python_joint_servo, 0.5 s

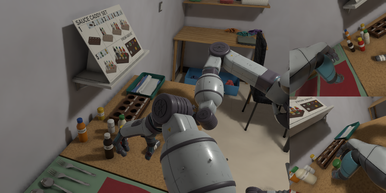R joints 141 35 -118 133 -157 101 12, 732 -72 61, 81 37 -45, 41 -91 0, 58, tips 21 19 153, 30 97 154, 6 97 154. L joints 132 67 -68 118 76 -89 49, 698 314 212, 0 0 -100, -100 -1 0, 61, tips 21 -17 153, 30 -99 155, 6 -99 155. Torso joints 259. Base. Camera 487 792 768, 30 -79 -53, -94 -35 0
right.servo_j([2.466, 0.616, -2.052, 2.329, -2.732, 1.764, 0.211])
right.gripper.move(0.058)
right.move_thumb(0.021, 0.019, 0.153)
right.move_index(0.030, 0.097, 0.154)
right.move_middle(0.006, 0.097, 0.154)
left.servo_j([2.306, 1.177, -1.186, 2.058, 1.325, -1.551, 0.851])
left.gripper.move(0.061)
left.move_thumb(0.021, -0.017, 0.153)
left.move_index(0.030, -0.099, 0.155)
left.move_middle(0.006, -0.099, 0.155)
torso.move(0.259)
base.move(0.000, 0.000, 0.000)

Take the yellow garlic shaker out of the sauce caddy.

right.servo_j([2.567, 0.680, -1.991, 2.328, -2.621, 1.666, 0.079])
right.move_middle(0.006, 0.096, 0.154)
left.servo_j([2.306, 1.176, -1.187, 2.057, 1.324, -1.552, 0.852])
